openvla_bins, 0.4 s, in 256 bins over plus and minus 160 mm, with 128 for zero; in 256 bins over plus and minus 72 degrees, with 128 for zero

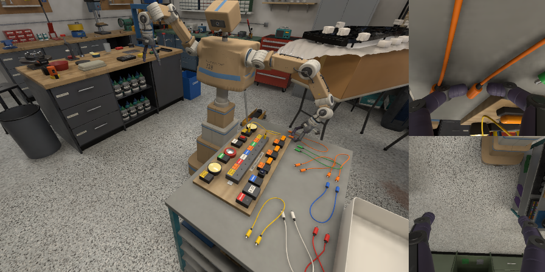R -342 -484 1184, -2 81 59, 80 37 -48, 126, tips 0 -74 146, 0 74 147. L 567 15 1180, -50 61 61, -23 58 -78, 26, tips 0 21 129, 0 -21 130. Base. Camera 1551, 0 -80 -60

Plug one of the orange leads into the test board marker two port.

128 128 128 128 128 128 255 128 128 128 128 128 128 126 127 129 128 128 128 58 128 128 128 128 127 128 128 128 128
